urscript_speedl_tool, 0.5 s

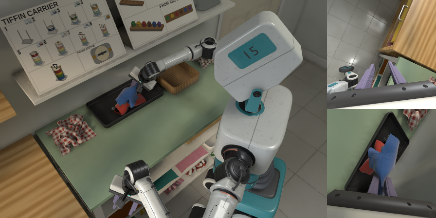R -154 1040 1098, -40 82 41, -79 -54 31, 16. L -141 1015 436, -25 97 -2, -93 -24 28, 51. Base. Camera 1942, 0 74 67, 100 0 0

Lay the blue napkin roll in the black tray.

speedl(in_tool([-0.053, 0.056, 0.064, -0.22, -0.10, 0.54]), a=5) # right
rq_move(230) # right
speedl(in_tool([0.000, 0.000, 0.000, 0.00, 0.00, 0.00]), a=5) # left
rq_move(153) # left
set_base([0.000, 0.000, 0.000])
